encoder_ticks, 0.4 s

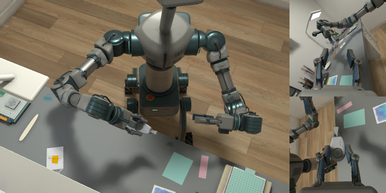R joints 118 40 -57 86 -61 92 1, 589 -119 174, -3 68 -73, 81 -41 -42, 41. L joints 74 18 -3 97 -65 85 -86, 563 102 186, -10 -99 6, -65 2 -76, 51. Torso joints 69. Base. Camera 1230 -123 1361, -55 2 -84, 2 100 0
3390,2502,1402,3022,1353,3094,2061,41,2893,2257,2010,3156,1304,3019,1073,51,69,0,0,2048

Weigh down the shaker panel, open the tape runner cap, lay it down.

3388,2503,1404,3023,1354,3091,2058,31,3044,2142,1898,2874,1285,3132,809,43,69,0,0,2048
